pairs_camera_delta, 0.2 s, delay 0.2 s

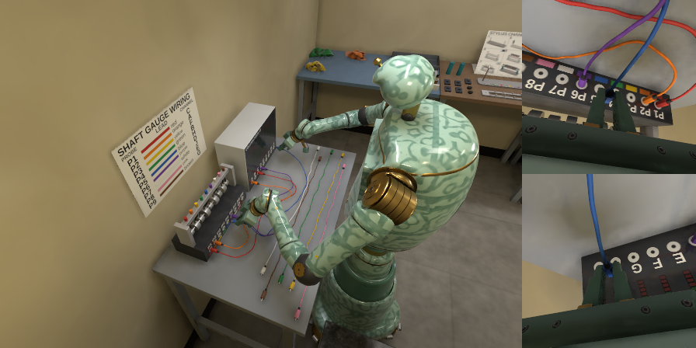R 106 -141 1515, -53 35 77, -50 61 -62, 13. L -91 193 1175, -59 48 65, -24 67 -71, 13. Base. Camera 1014, -5 -73 -68

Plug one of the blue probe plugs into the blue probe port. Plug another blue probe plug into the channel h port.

R: position x=-7 y=+2 z=+4 rotation rx=-0.3 ry=-4.7 rz=-4.5 grip=-13 | L: position x=-9 y=-2 z=+12 rotation rx=+0.6 ry=+6.6 rz=+5.8 grip=-13 | base forward=+0 left=+0 turn_left=+0.0
